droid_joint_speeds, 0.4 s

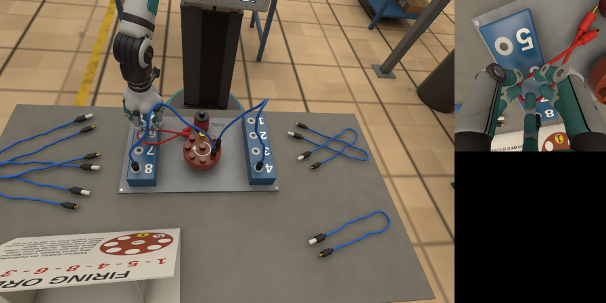R joints 16 48 89 0 41 -39, 641 -163 909, 3 -1 -100, 92 40 3, 28, tips 0 -21 146, 21 -7 146, 13 18 146, -13 18 146, -21 -7 146. Torso joints 755. Base. Camera 1128 21 1537, -54 9 -84, -2 99 12

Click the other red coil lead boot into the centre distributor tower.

[0.16, 0.25, -0.43, 0.37, 0.53, -1.14, 0.82, 0.000, -0.006, 0.002, 0.010, -0.002, 0.005, 0.005, 0.007, 0.005, -0.005, 0.010, 0.005, -0.009, -0.002, 0.005, 0.000, 0.000, 0.000, 0.000]
